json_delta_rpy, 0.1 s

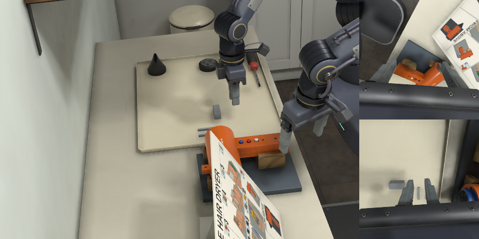R 446 -78 866, -1 1 -100, -9 100 1, 21. L 344 277 977, 9 -18 -98, 88 47 0, 90. Base. Camera 617 1322 1810, -1 -81 -58, -99 7 -9

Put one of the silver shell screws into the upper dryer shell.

{"right": {"position": {"x": -0.1, "y": -22.5, "z": -3.2}, "rotation": {"roll": -0.1, "pitch": 0.1, "yaw": 0.6}, "grip": 0.15}}
